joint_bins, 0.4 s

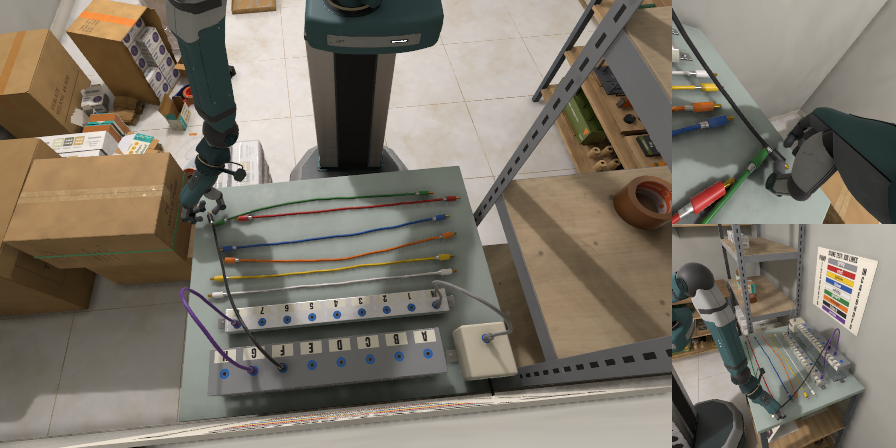R joints 44 60 110 -31 18, 467 -360 11, 19 7 -98, 53 -85 4, 13, tips 18 27 107, 18 67 108, 6 44 74. Torso joints 707. Base. Camera 884 -10 827, -44 -3 -90, -1 100 -3

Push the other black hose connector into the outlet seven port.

128 137 122 125 128 35 128 128 128 128 128 128 128 128 128 128 128 128 128
